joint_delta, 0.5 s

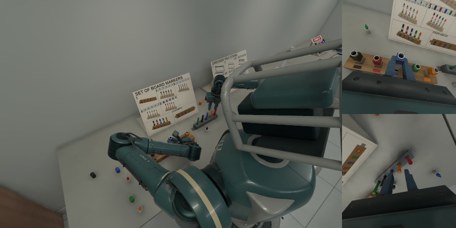R joints 92 59 -100 101 -91 82 -110, 461 -305 117, 0 0 -100, -48 -88 0, 30. L joints 85 19 -119 133 18 -102 123, 397 62 108, 82 2 -57, 2 -100 0, 18. Torso joints 390. Base. Camera -17 331 811, 59 -38 -71, -54 -84 0

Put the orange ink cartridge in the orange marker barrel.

R477498493495484475500478 L473493470474461515511494 T499 B500500500
